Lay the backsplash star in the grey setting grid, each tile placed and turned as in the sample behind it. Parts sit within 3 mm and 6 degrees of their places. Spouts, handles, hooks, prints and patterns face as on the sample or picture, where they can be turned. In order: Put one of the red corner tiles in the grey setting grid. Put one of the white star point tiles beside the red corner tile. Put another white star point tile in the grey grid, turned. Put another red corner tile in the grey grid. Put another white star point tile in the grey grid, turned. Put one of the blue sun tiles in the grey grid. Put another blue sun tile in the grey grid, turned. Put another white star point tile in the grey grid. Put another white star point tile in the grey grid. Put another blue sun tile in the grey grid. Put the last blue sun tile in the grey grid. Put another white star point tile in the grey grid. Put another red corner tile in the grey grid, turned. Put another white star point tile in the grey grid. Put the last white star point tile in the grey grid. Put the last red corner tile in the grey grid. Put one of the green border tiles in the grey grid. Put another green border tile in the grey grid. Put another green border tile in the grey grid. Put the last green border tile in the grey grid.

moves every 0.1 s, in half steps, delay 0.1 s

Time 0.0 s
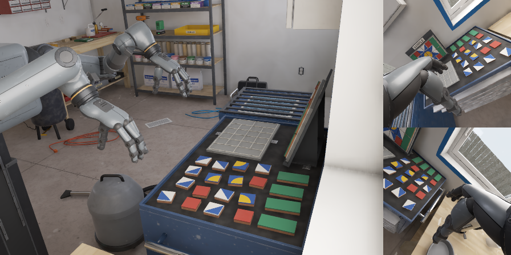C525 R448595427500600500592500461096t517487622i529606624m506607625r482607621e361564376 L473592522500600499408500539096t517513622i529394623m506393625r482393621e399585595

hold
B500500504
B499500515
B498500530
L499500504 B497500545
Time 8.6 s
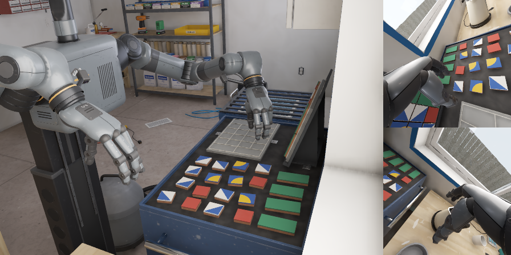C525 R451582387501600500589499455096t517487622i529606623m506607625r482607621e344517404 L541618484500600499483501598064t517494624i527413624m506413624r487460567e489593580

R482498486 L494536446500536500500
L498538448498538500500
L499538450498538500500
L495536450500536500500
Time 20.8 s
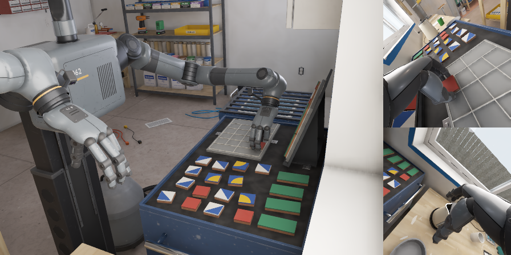C525 R447582385500600500589500455096t517487622i529606623m506607625r482607621e340518408 L548643512495600499545503589041t517482624i526425625m506425625r486458556e490593578

Lt500502500i500497500m500497500
Lt500503500i500497500m500497500
Lt500506500i500495500m500495500r500501504
Lt500507500r500501505
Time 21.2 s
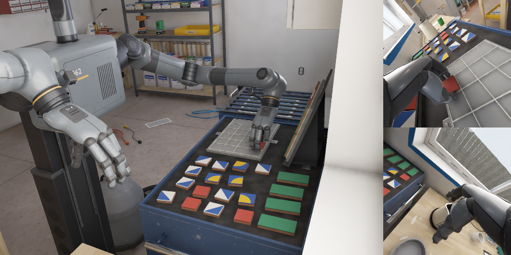C525 R447582384500600500589500455096t517487622i529606623m506607625r482607621e340518408 L548643512495600499545503589045t517484624i526422625m506422625r486458556e490593578

Lr500500506
Lt500504499r500501506
L500496500t500502499r500501505
L500488500t500500499
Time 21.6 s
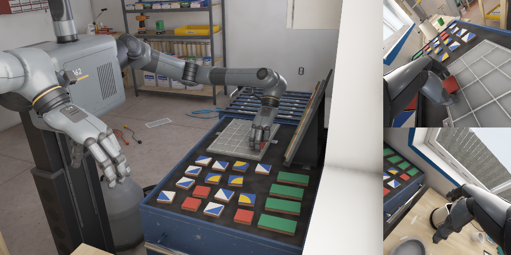C525 R447582384500600500589500455096t517487622i529606623m506607625r482607621e340518408 L548643512495600499545503589056t517491624i527418625m506418625r487459563e490593578

L493478497t500498500r500500502
L482468488502498500500t500497501
L464468473502498498500
L439480456500498498500
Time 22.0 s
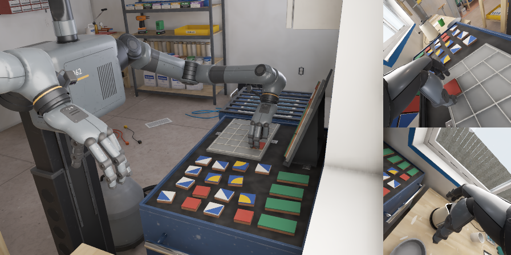C525 R447582385500600500589500455096t517487622i529606623m506607625r482607621e340518408 L547639511495600500545503589055t517490623i527418625m506418625r487460566e490592580

L424492449498498498500
L421498445497498496500
L421502443499498496500
L421506443500498498500
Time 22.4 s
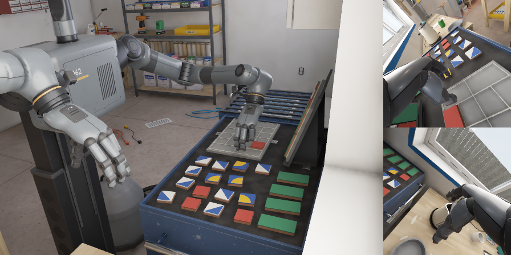C525 R447582384500600500589500455096t517487622i529606623m506607625r482607621e340518408 L532636500497600499543502590053t517488624i527418625m506418625r487460567e485595584

L427508446498498498500e488512502
L439510454498498498500
L455512468
L471516480500498500500
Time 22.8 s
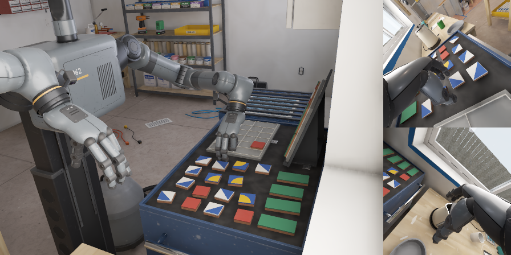C525 R447582384500600500589500455096t517487622i529606623m506607625r482607621e340517408 L516638489499600499542501591053t517488624i527418625m506418625r487460567e482598585

L484512490
hold
L500502500
hold
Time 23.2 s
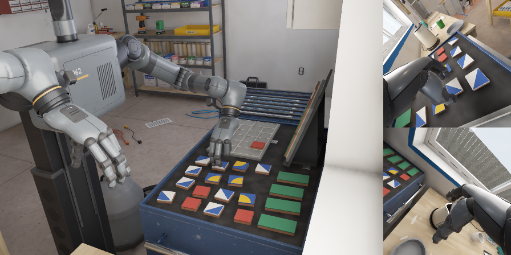C525 R447582385500600500589500455096t517487622i529606623m506607625r482607621e340517408 L512640486499600499541501591053t517488624i527418625m506418625r487460567e481600584

L500500500
L500506500
L500520500
L500528500
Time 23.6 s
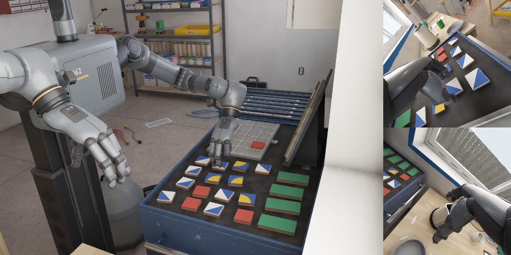C525 R447582384500600500589500455096t517487622i529606623m506607625r482607621e340517408 L512641486499600499541501591053t517488624i527418625m506418625r487460567e481600584

L500524500
L498514500
L498506500
hold
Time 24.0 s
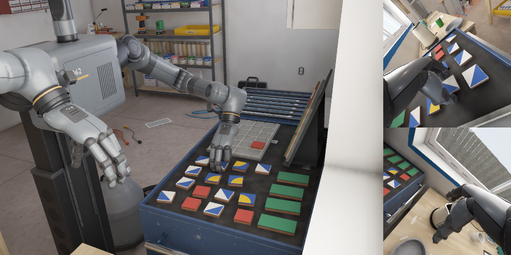C525 R447582384500600500589500455096t517487622i529606623m506607625r482607621e340517408 L512646486499600499541501591053t517488624i527418625m506418625r487460567e480601584

hold
Lt500495500i499506500m500506500
Lt500490500i499511500m500511500
Lt500489500i499512500m500512500
Lt500490500i500505500m500505500
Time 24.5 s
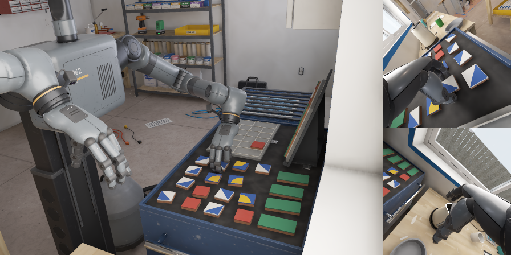C525 R447582384500600500589500455096t517487622i529606623m506607625r482607621e340517408 L512646486499600499541501591044t517484624i526423625m506423625r487460567e480601584

Lt501498499i500500499m500501499
Lt501493498i500502499m500502498r500500498
Lt501491498i500504499m500504498r500500497
hold
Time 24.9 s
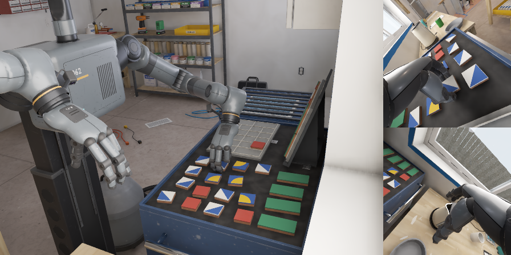C525 R447582384500600500589500455096t517487622i529606623m506607625r482607621e340517408 L512646486499600499541501591041t517483624i526426624m506426625r487460566e480601584

L500494500i500505500m500505499r500500497
L500484502r500500497
L503472504
L505460505498500500500r500500497
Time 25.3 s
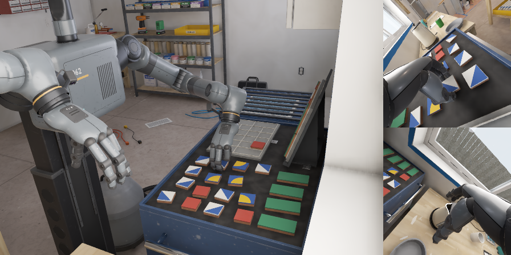C525 R447582384500600500589500455096t517487622i529606623m506607625r482607621e340517408 L512644486499600499541501591040t517482624i526426625m506426624r487459562e480601584

L517458522496500503500
L539466547497502507500
L554480565497504507500r500499497
L559492572497504507500
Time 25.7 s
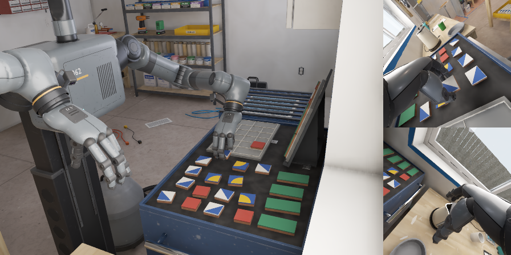C525 R447582384500600500589500455096t517487622i529606623m506607625r482607621e340517408 L516636491497600497541504591040t517483624i526426625m506426624r487459560e481597587

L559502572497502507500
L559506572499502506500
L554506567499504506500r500499499
L549506556499502504500
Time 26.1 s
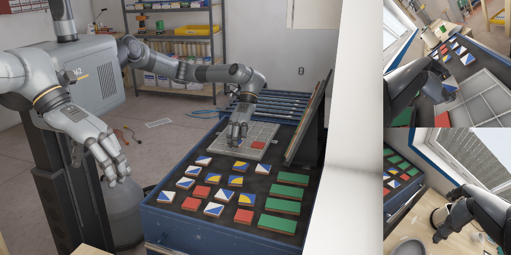C525 R447582385500600500589500455096t517487622i529606623m506607625r482607621e340517408 L529636507492600494543508590040t517483624i526426625m506426624r487458557e481594590

L537510543499502504500
L522512529
L512508514
L503504506
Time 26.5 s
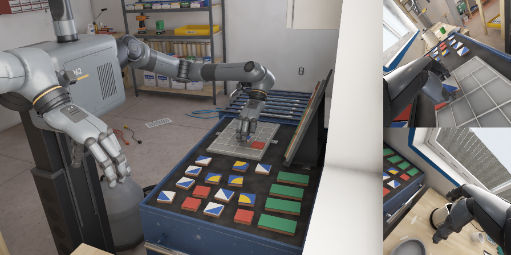C525 R447582385500600500589500455096t517487622i529606623m506607625r482607621e340517408 L537638517489599493544511589040t517483624i526426625m506426624r486458556e483593589

hold
hold
hold
L502510500501502506500
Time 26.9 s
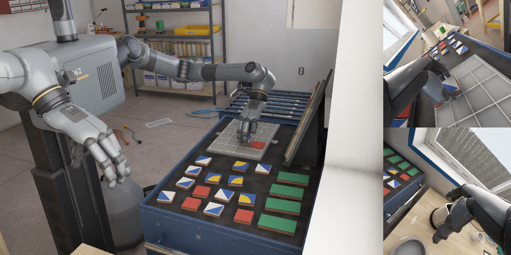C525 R447582384500600500589500455096t517487622i529606623m506607625r482607621e340517408 L537638517489599493544511589040t517483624i526426625m506426624r486458556e483593589

L504518499502502512500
L502518500
L500514498
L500508500500500500500
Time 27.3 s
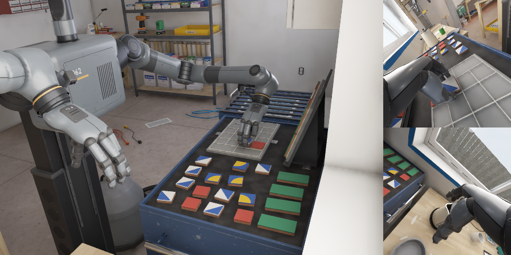C525 R447582384500600500589500455096t517487622i529606623m506607625r482607621e340517408 L538641517484599494545513589040t517483624i526426625m506426624r486458556e484594586

L502502502
L502500502499500496500
L502502502501500494500
L500502500504500489500
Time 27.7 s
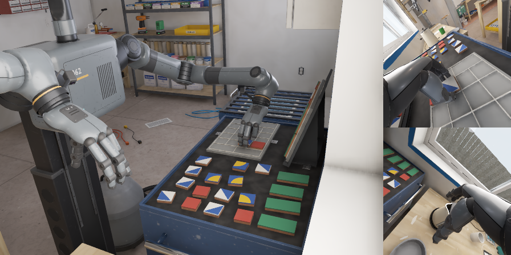C525 R447582385500600500589500455096t517487622i529606623m506607625r482607621e340517408 L538643517485599494545512589040t517483624i526426625m506426624r486458556e484594586

L496504499508500489500
L498502498507500491500
hold
hold
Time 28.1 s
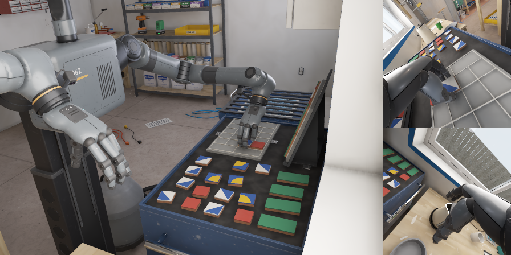C525 R447582384500600500589500455096t517487622i529606623m506607625r482607621e340517408 L538643517492600498546505589040t517482624i526426625m506426624r486458556e483594587

Lt500494499i500504499m500503499
Lt500498500i500501500m500501500
Lt500501500i500499500m500499500
Lt500501500i500499500m500499500
Lt500502500i500498500m500498500
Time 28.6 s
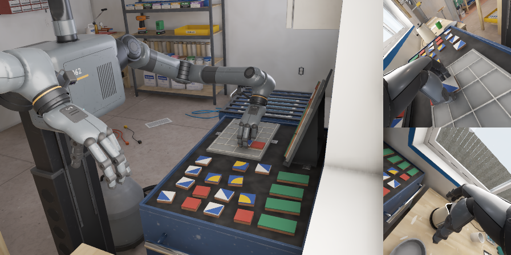C525 R447582384500600500589500455096t517487622i529606623m506607625r482607621e340517408 L538643517492600498546505589042t517484624i526425625m506425625r486458556e483594588

Lt500502500i500497500m500498500
Lt500505500i501493500m500494500r500501502
Lt500504500r500501505
Li500496500r500500506
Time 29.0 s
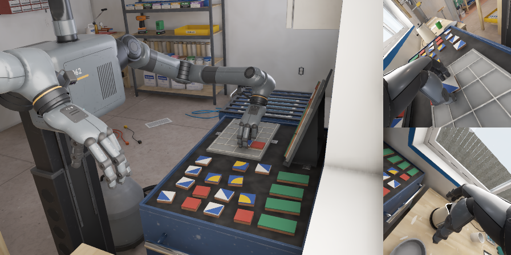C525 R447582385500600500589500455096t517487622i529606623m506607625r482607621e340517408 L538643517492600498546505589050t517487624i527420625m506421625r487458557e483594588

Lr500501505
Lr500501505
L500492500r500501504
L498484498
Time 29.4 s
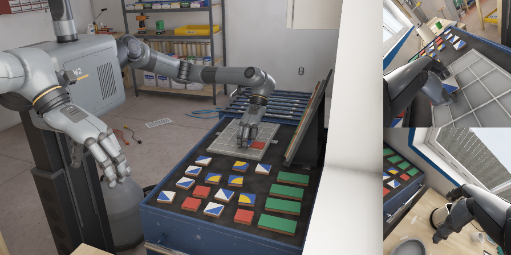C525 R447582385500600500589500455096t517487622i529606623m506607625r482607621e340517408 L538643517492600498546505589054t517489624i527418625m506418625r487459564e483594587

L494472487r500500502
L490466471
L480472444500502498500
L470484420
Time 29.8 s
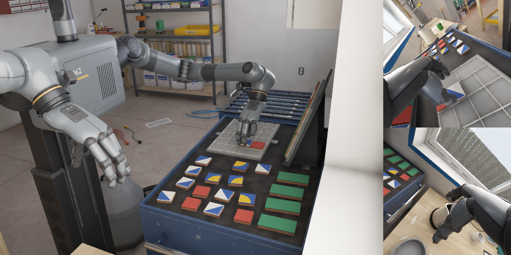C525 R447582385500600500589500455096t517487622i529606623m506607625r482607621e340517408 L536637513493600498546505589054t517489624i527418625m506418625r487459567e484593587

L467496410500502498500
L467500410
L467502410500502498500
L467502410499502496500
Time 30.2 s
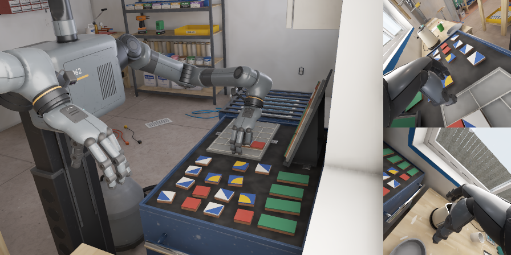C525 R447582384500600500589500455096t517487622i529606623m506607625r482607621e340517408 L529636493494600499547504588054t517489624i527418625m506418625r487459567e487596580

L465500410
L464500408499502496500
L466502408
L467502410497502496500
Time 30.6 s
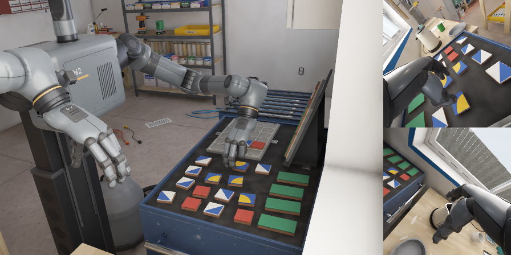C525 R447582385500600500589500455096t517487622i529606623m506607625r482607621e340517408 L522636473497600499549502587054t517489624i527418625m506418625r487459567e490599569

L467502412
L467504414500500498500
L470508421500500498500
L476510435499502496500
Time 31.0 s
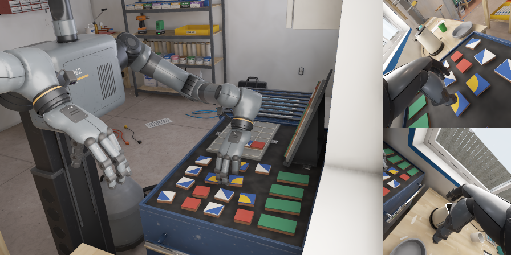C525 R447582385500600500589500455096t517487622i529606623m506607625r482607621e340517408 L514637453498600499550502587054t517489624i527418625m506418625r487459567e493601555

L484512458
L491512479
L497510492
hold
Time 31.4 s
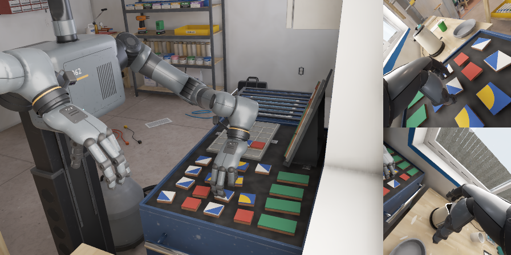C525 R447582384500600500589500455096t517487622i529606623m506607625r482607621e340517408 L512640445499600499550501586054t517489624i527418625m506418625r487459567e493602547

hold
hold
L498512500
L498526502500498500500
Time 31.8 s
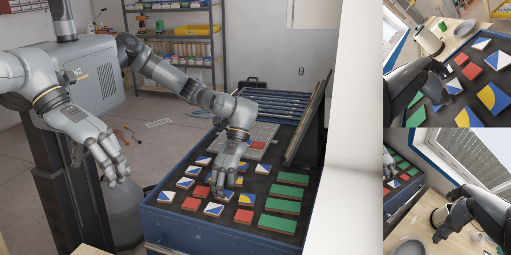C525 R447582384500600500589500455096t517487622i529606623m506607625r482607621e340517408 L512640445500600499550501586054t517489624i527418625m506418625r487459567e493602546

L500526502
L502518502
L500510500
hold
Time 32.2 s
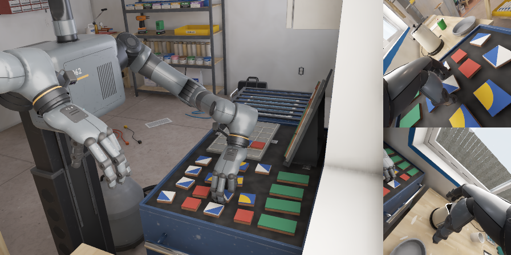C525 R447582385500600500589500455096t517487622i529606623m506607625r482607621e340517408 L511645445499600499549501587054t517489624i527418625m506418625r487459567e492604547

L500500500
hold
Lt500497500i500503500m500503500
Lt500491500i499508500m500509500
Lt500488500i499512500m500512500
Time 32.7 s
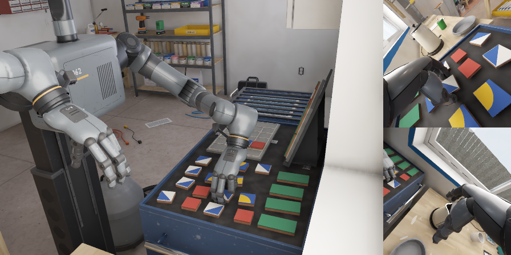C525 R447582384500600500589500455096t517487622i529606623m506607625r482607621e340517408 L511646445499600499550501587052t517488624i527419625m506420625r487459567e491604546

L500500500t500489500i499511500m500510500
Lt500501500i500502500m500501500
Lt501496499i500502499m500501499r500500499
Lt501491498i500503498m500503498r500500497
Li500504499
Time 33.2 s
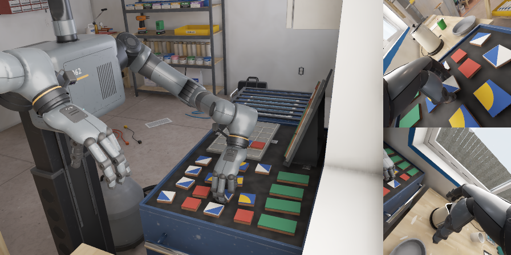C525 R447582384500600500589500455096t517487622i529606623m506607625r482607621e340517408 L511645445500600499550501587041t516484624i526426625m506426625r487459567e491604546

L500498500t501490499i500505500m500505499r500500497
L500488500i500505500r500500497
L500474502498498500500r500500497
L501462508498488500500r500500497
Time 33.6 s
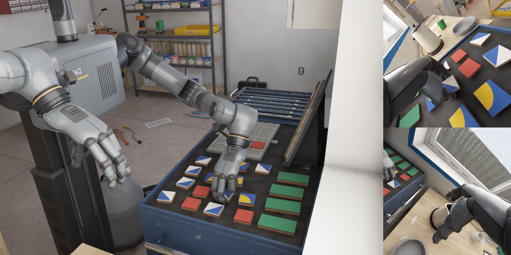C525 R447582384500600500589500455096t517487622i529606623m506607625r482607621e340517408 L511645445499600499550501587040t517482624i526426625m506426625r487459563e492603546

L502458516496478501500
L505464536494470501500r500500497e494502555
L510474553496466501500
L511484563496464501500
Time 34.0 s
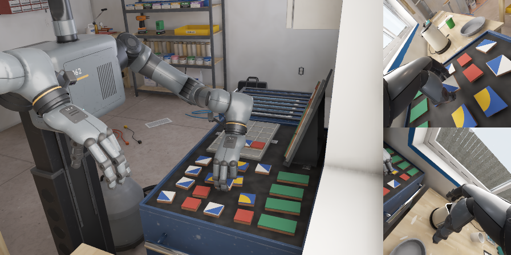C525 R447582384500600500589500455096t517487622i529606623m506607625r482607621e340517408 L512636449500600496536504593040t517482624i526426625m506426625r487459560e491603554

L514492565494464499500t500491499r500499498
L513498563494466499500
L511500563496466499500
L511502563496464499500r500498499
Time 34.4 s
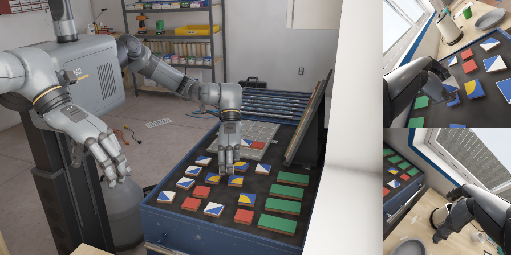C525 R447582385500600500589500455096t517487622i529606623m506607625r482607621e340518408 L515634463502600492509508599040t516483624i526426625m506426625r487459557e484605571

L512502565496464499500
L512502565496464499500
L511502563495464497500
L511502563497466496500
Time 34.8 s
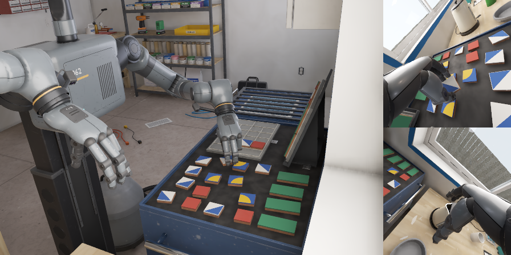C525 R447582384500600500589500455096t517487622i529606623m506607625r482607621e340518408 L518634477505599489482512598040t516483624i526426625m506426625r486457556e474607585

L511502563497466496500
L513502563497464496500
L511502563497464496500
L511502563497464496500
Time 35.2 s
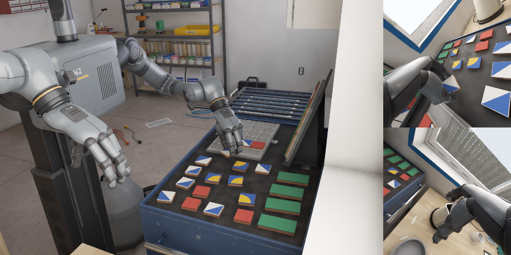C525 R447582384500600500589500455096t517487622i529606623m506607625r482607621e340518408 L521635491511599488456515589040t516483624i526426625m506426625r486457556e461608594

L511502563497464494500e433516514
L511502563497464494500e432518508
L511502561499466494500
L511504561499466496500
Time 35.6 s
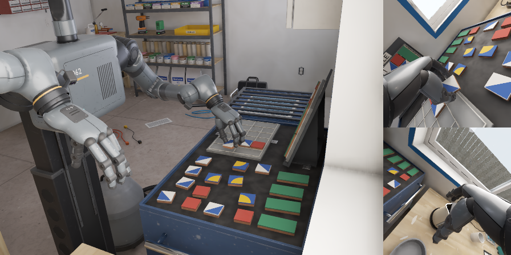C525 R447582385500600500589500455096t517487622i529606623m506607625r482607621e340518408 L523635505517598489434520573040t516483624i526426625m506426625r486457556e446610598

L511504561499464496500
L510506555499468496500
L509508545499474496500
L506510529501482496500
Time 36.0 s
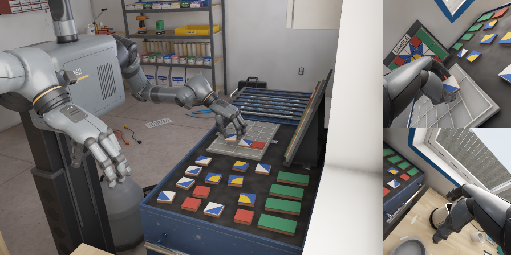C525 R447582385500600500589500455096t517487622i529606623m506607625r482607621e340518408 L526636518522597493418523553040t516483624i526426625m506426625r486457556e434613598

L503508518502488498500
L501504508
L500502502500498500500
Lt502490499
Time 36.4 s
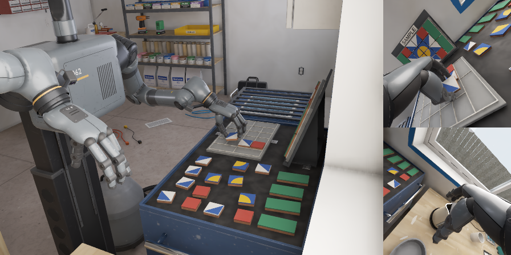C525 R447582384500600500589500455096t517487622i529606623m506607625r482607621e340518408 L527638523524597496414524545040t516483624i526426625m506426625r486457556e429615596

hold
L500502500
L500510502496502501500
L500518502494502501500
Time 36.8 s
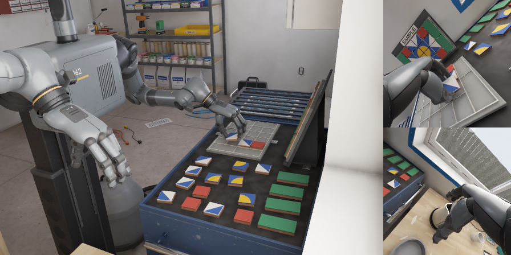C525 R447582385500600500589500455096t517487622i529606623m506607625r482607621e340518408 L527638523525597496414524545040t517483624i526426625m506426625r486457556e429615596

L500518502
L500514500498500502500
L498508498
hold
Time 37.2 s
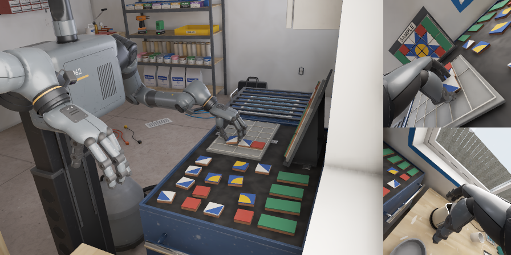C525 R447582385500600500589500455096t517487622i529606623m506607625r482607621e340518408 L527642523523597493414524545040t517483624i526426625m506426625r486457556e428615596

L496502499
L496502499
hold
hold
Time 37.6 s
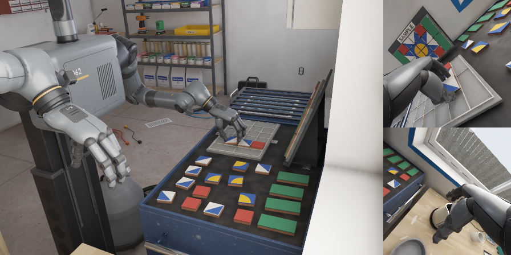C525 R447582384500600500589500455096t517487622i529606623m506607625r482607621e340518408 L526642523523597493414524545039t517482624i526426625m506426625r486457556e427615596

hold
Lt500496499i500503499m500503499
Lt500501500i500501500m500501500
Li500499500m500499500
Lt500502500i500498500m500498500
Lt500502500i500498500m500498500
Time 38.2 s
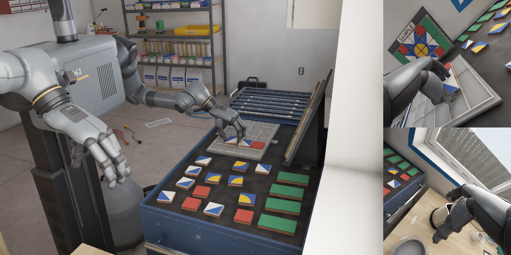C525 R447582384500600500589500455096t517487622i529606623m506607625r482607621e340518408 L526642523523597493414524545042t516483624i526425625m506425625r486457556e427615596

Lt501504500i500497500m500497500
Lt501509500i501493500m500493500r500502504
Lt501510500i501494499m500495499r500501505
Li500497499r500501505
